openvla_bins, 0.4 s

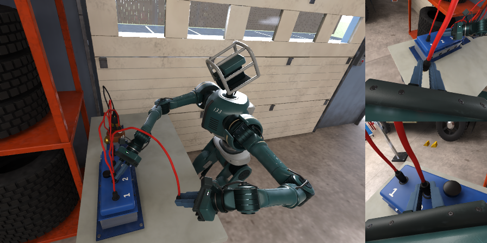R -296 236 844, -49 79 -35, -85 -34 41, 19. L -6 249 611, -83 22 51, 37 -48 80, 15. Base. Camera 839, 8 -84 -54

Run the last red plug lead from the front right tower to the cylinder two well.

127 139 135 128 128 128 0 128 128 128 128 128 128 1 128 128 128
